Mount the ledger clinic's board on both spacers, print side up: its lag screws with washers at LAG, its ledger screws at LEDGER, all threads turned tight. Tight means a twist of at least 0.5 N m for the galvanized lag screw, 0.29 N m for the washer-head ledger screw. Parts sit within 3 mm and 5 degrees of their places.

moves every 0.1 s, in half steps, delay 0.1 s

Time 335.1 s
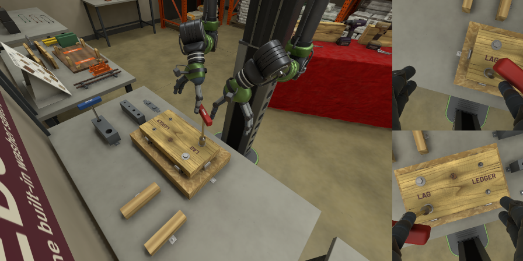C547 R489608392473596488443494582121t500430645i512568647m488568647e512587491 L526608359489596473418507557120t500569645i512432647m488432647e596587426

R569500508 L432498496
R567498485 L435498519t500503499
R558498474t500497500 L444498532t500504499
R543498469t500495499 L460498536t500506498
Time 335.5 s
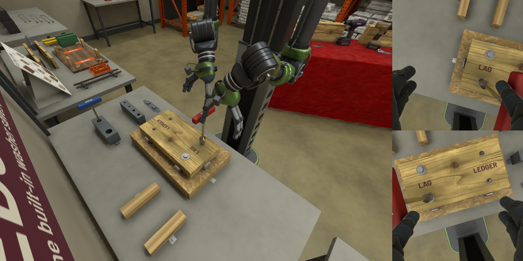C547 R499608395473595488443494582116t500435647i512568647m488568647e513587495 L516608356489596472418507557116t500565647i512432647m488432647e591587420

R530498473t500489497 L476500532t500511497
Rt500483495 Lt500518495
Rt500477493 L488504520t500524493
R507500490t500472492 Lt500529491
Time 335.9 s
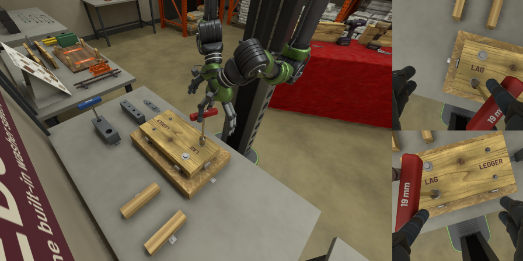C547 R503607392472595488443493582102t500448650i512568647m488568647e513587492 L512607359489595472417506555102t500551650i512432647m488432647e590587419

Rt500468490 Lt500533489
Rt500465488 Lt500536487
Rt500462486 Lt500539485
R509500489t500460484 L493504518t500541484
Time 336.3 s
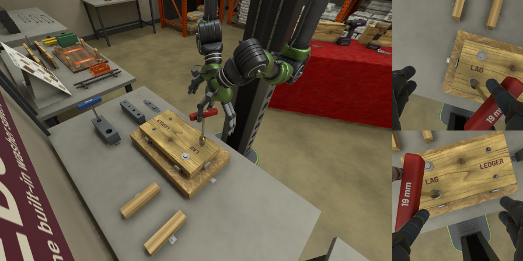C547 R503608392473596488443494582103t500448650i512568647m488568647e513587492 L512607359488595472417506555103t500552649i512432647m488432647e591587419

R509500486t500458483 L490502521t500542482
R512500483t500456482 L488502525t500542482
R512498480t500456481 L487502527t500542481
Rt500455481 L487502530t500543481
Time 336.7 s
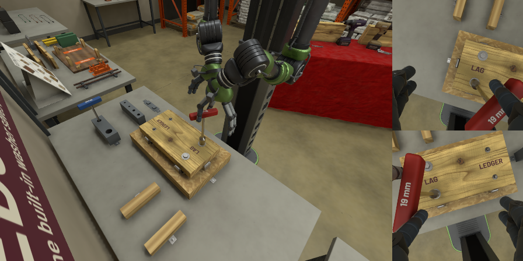C547 R503608392472595489443493582104t500446649i512568647m488568647e513587492 L513607359489595472416506554107t500556648i512432647m488432647e591587419

R499500501500500500500t500454480 L499500501500500500500t500542481i500502500m500502500
hold
hold
Lt500533483
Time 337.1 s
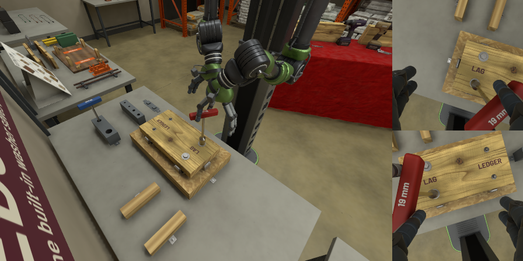C547 R503608393472595490444492582110t500441648i512568647m488568647e513587492 L513607358489595472415506552115t500565647i512434647m488434647e591587419

hold
Rt500472487i500498500m500499500 Lt500529485
R497492500496496499500t500498497i500490500m500491500 L500498508500510500500t500528485
R480484514496494499500t500505498i500488500m500489500 L510496499501516499500
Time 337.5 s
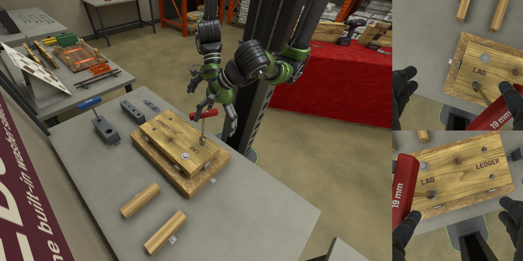C547 R502608393472595490444492583112t500437647i512567647m488567647e513587493 L513607357490595471415506552119t500570645i512434647m488434647e591587419

R466460519494496500500t500507499i500489500m500489500 L530472488501518499500t500525486
R457430514493502501500t500509499i500488500m500489500 L553440482t500519489
R479430481489512506500t500510500i500488500m500489500 L582430484497510503500t500509495
R512448438484522510500t500511500i500488500m500489500 L613444490491504506500t500490506
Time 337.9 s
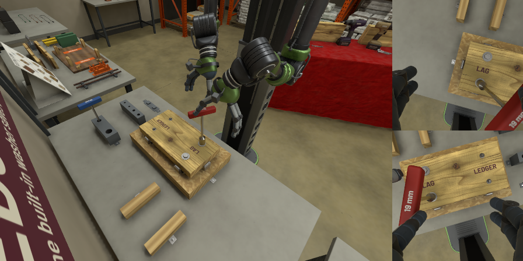C547 R498602395472595487443495582088t500447646i512552647m488553647e513587494 L517603354488595472418506557126t500593633i512434647m488434647e590587418

R542472403483530514500t500511500i500488500m500489500 L632468494489502508500t500477512
R558486385481534515500t500511500i500488500m500489500 L637484500486500508500t500476511
R556492395484530515500t500510500i500490500m500488500 L620492503486500508500
R546494416487524513500t500505500i500495500m500495500 L595496505489500506500t500492503
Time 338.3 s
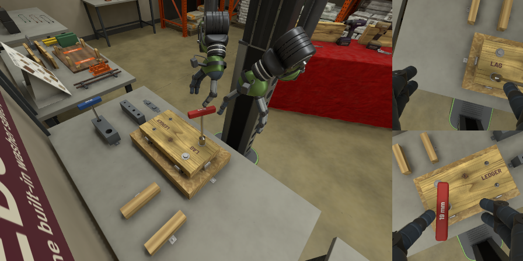C547 R502597381464592484456498590062t500460646i512538647m488540647e513586484 L536598353483593467419506558121t500573644i512434647m488434647e595587426

R530496448t500504500i500496500m500495500 L559498506493500504500
R514496475493508504500t500506499i500496499m500496499 L531498506
Rt500501500i500499500m500499500
Rt500500499m500499500
